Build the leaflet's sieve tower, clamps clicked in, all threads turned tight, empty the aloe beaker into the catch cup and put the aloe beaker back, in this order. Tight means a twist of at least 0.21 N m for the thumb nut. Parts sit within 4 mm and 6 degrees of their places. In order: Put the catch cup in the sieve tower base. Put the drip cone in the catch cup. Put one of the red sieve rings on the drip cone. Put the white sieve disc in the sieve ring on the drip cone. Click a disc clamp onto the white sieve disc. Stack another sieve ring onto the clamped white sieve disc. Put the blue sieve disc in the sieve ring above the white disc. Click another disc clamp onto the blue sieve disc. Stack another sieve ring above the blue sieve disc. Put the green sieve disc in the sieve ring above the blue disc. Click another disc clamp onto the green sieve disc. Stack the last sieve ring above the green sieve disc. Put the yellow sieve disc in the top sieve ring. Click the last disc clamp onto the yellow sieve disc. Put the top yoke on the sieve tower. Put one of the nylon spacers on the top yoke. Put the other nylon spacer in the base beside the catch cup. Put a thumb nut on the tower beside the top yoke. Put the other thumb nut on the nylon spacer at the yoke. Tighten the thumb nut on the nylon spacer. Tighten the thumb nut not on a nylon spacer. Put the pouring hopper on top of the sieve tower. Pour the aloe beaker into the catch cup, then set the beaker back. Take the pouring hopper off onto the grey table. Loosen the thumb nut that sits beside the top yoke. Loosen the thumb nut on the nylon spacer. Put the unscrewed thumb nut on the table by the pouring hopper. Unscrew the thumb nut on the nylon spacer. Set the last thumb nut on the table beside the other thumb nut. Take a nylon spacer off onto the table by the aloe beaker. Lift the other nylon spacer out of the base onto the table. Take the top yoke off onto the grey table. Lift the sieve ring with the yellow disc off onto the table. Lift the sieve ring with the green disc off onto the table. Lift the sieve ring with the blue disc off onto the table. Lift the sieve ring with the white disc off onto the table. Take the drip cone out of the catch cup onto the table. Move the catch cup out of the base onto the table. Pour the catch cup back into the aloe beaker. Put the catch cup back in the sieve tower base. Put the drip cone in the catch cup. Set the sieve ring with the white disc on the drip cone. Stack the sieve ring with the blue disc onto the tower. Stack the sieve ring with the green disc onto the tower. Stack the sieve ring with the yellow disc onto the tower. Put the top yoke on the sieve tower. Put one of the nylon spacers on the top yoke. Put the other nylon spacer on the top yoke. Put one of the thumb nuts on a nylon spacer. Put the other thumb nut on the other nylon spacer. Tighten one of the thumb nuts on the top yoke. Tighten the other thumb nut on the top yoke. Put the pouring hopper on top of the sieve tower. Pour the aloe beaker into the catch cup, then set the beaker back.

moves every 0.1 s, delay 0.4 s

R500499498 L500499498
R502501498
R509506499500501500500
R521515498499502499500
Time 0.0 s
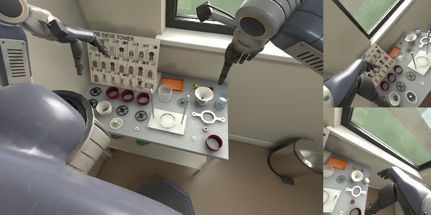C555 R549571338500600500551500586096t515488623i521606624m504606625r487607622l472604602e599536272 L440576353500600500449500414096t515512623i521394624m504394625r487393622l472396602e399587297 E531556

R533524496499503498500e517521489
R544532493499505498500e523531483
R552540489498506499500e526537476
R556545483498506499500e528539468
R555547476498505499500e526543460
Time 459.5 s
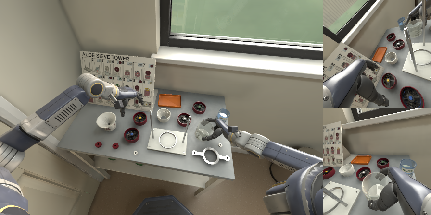C551 R550653339431571511516501599069t515506625i524589625m506590626r490543556l478542551e622576254 L463629356501600500430500428092t515507624i524400625m506400625r490459566l479461559e392588281 E495552

hold
R499502499
R499504499
R500505499
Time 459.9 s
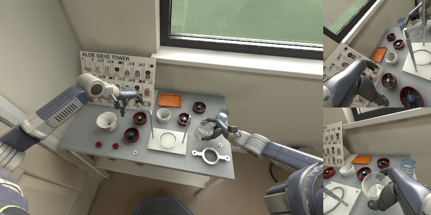C551 R550653339431571511516501599069t515506625i524589625m506590626r490543556l478542551e622577254 L463629356501600500430500428092t515507624i524400625m506400625r490459566l479461559e392588281 E495552

R500505499
R500505499
R499504499
R499502499
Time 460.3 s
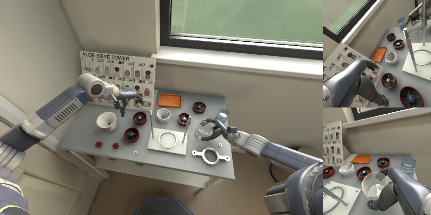C551 R550654339431571511516501599069t515506625i524589625m506590626r490543556l478542551e622578254 L463629356501600500430500428092t515507624i524400625m506400625r490459566l479461559e392588281 E495552

hold
hold
R500499499t501514499i500493500m500493499
Rt499500500i500499500m500499500
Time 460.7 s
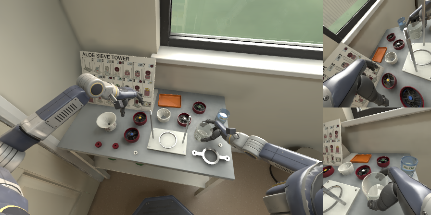C551 R550656339431571511516501599069t515506625i524589625m506590626r490543556l478542551e621579254 L463629356501600500430500428092t515507624i524400625m506400625r490459566l479461559e392588281 E495552

Rt500499500i500502500m500502500
Rt500498500i500503500m500503500
R500498499t500498500i500504500m500504500
R501496499t500492500i500508500m500507500r500499502l500499501
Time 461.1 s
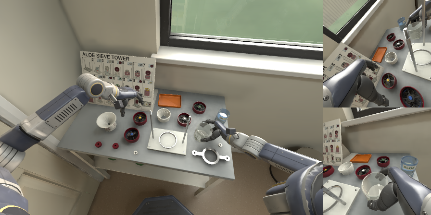C551 R550656339431572511516501599069t515505624i524589625m506590625r490543556l478542551e621579254 L463629356501600500430500428092t515507624i524400625m506400625r490459566l479461559e392588281 E495552

R507491498t500488500i499508501m500510500r500498506l501497503
R513486497i500507500m500507500r500499505l500499504
R517482496i500504500r500499503l501498504
R518481496t500499500r500500502l501499506
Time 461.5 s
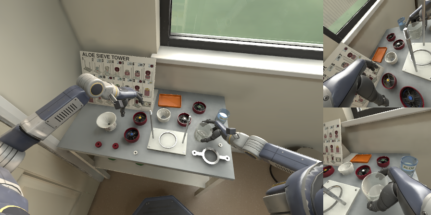C551 R550656339431572511516501599076t515502624i524593625m506594625r490543556l478542551e621579254 L463629356501600500430500428092t515507624i524400625m506400625r490459566l479461559e392588281 E495552

R516483496r500500502e504475500
R512486497r500500502e503479500
R507492498r500500502e501489501
Rr500500502e500497502
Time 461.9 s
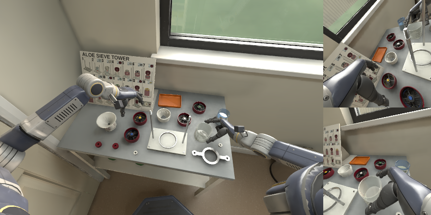C551 R556650338431572511516501599095t515491624i524600626m507602626r490541561l478540555e623571254 L463629356501600500430500428092t515507624i524400625m506400625r490459566l479461559e392588281 E495552

Rr500500502
Rr500500502
hold
hold
